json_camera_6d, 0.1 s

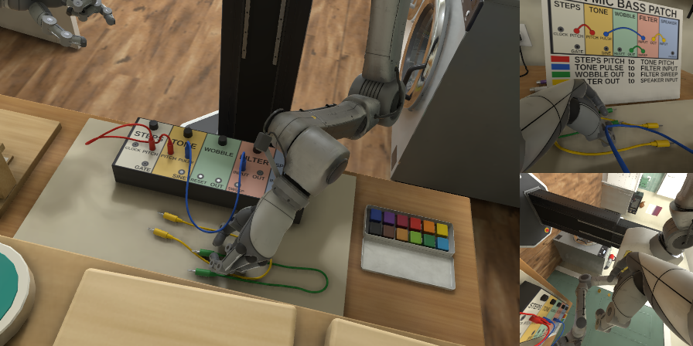R -282 -245 794, 80 59 8, 44 -68 59, 39, tips 13 13 128, 16 89 130, 6 47 80, -11 44 72. L -75 129 766, -72 40 57, 12 -74 66, 5, tips 17 -36 122, 18 -66 123, 7 -47 80, -11 -43 70. Base. Camera 1466, 10 -62 -78
{"right": {"position": [-0.282, -0.245, 0.794], "rotation": [-0.403, 0.433, 0.806, 0.442, -0.680, 0.586], "gripper": 0.039, "thumb": [0.013, 0.013, 0.128], "index": [0.016, 0.089, 0.130], "middle": [0.006, 0.047, 0.080], "ring": [-0.011, 0.044, 0.072]}, "left": {"position": [-0.075, 0.129, 0.766], "rotation": [-0.688, -0.539, -0.485, 0.115, -0.742, 0.661], "gripper": 0.005, "thumb": [0.017, -0.036, 0.122], "index": [0.018, -0.066, 0.123], "middle": [0.007, -0.047, 0.080], "ring": [-0.011, -0.043, 0.070]}, "base": [0.000, 0.000, 0.000]}

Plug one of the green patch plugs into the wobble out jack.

{"right": {"position": [-0.282, -0.245, 0.794], "rotation": [-0.404, 0.433, 0.806, 0.442, -0.679, 0.586], "gripper": 0.039, "thumb": [0.013, 0.013, 0.128], "index": [0.016, 0.089, 0.130], "middle": [0.006, 0.047, 0.080], "ring": [-0.011, 0.044, 0.072]}, "left": {"position": [-0.083, 0.133, 0.773], "rotation": [-0.688, -0.539, -0.486, 0.113, -0.741, 0.662], "gripper": 0.006, "thumb": [0.017, -0.035, 0.123], "index": [0.018, -0.067, 0.124], "middle": [0.007, -0.047, 0.080], "ring": [-0.011, -0.043, 0.071]}, "base": [0.000, 0.000, 0.000]}
